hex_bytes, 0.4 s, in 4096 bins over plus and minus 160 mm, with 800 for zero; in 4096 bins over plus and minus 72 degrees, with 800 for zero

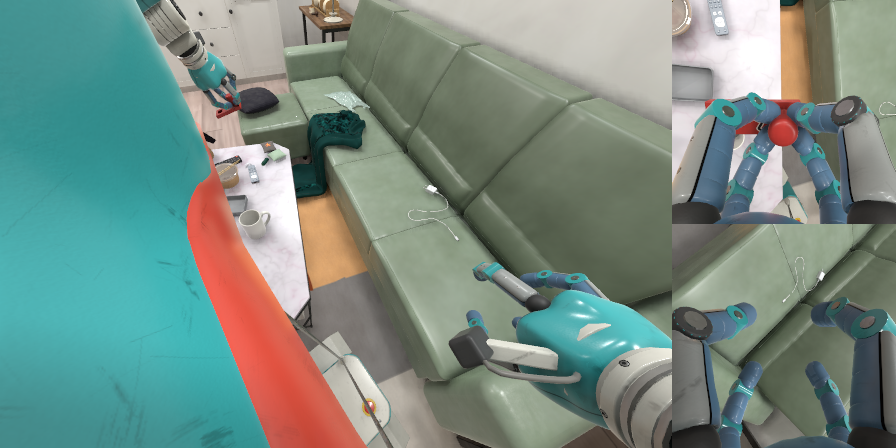R 187 252 77, 10 76 64, 78 -46 43, 56, tips 0 -35 123, 34 0 123, 0 34 123, -34 0 123. L -291 301 648, 17 89 42, 47 -45 76, 13, tips 0 12 119, 13 0 120, 0 -14 121, -13 0 119. Base. Head 54 54. Camera 1206, 0 81 59, 100 0 0

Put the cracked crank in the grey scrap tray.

8008008008008008008E0800800800800800800800800800800800800BD86056559168A47CBFFF800800800800800800800800800800800800800800800800800
